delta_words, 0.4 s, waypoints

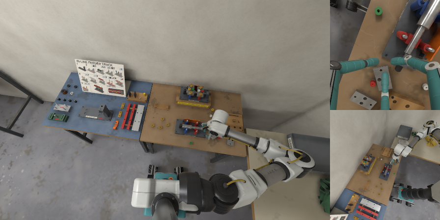R 319 1044 344, 2 100 3, 23 -4 97, 27, tips 0 -20 199, 17 10 199, -17 10 199. Base. Camera 1172, 1 89 45, 100 -1 0

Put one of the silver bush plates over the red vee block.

R right 14 down 4 near 1 tipleft 1 close 1t500500500i500500500m500500500 B490440442
